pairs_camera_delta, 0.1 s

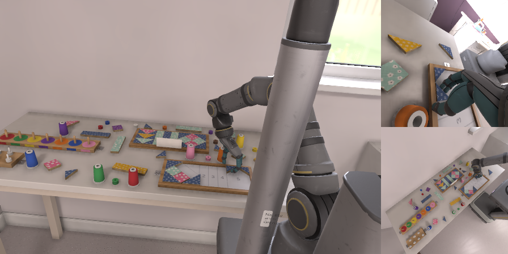R 139 138 942, -18 81 56, 64 53 -56, 33, tips 13 17 105, 20 63 106, 6 62 105. Base. Camera 567, 7 -89 -46

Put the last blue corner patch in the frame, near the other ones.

position x=+3 y=-19 z=-12 grip=+5 thumb thumb_x=+0 thumb_y=-4 thumb_z=+0 index index_x=+0 index_y=+4 index_z=+0 middle middle_x=+0 middle_y=+4 middle_z=+0 | base forward=+0 left=+0 turn_left=+0.0
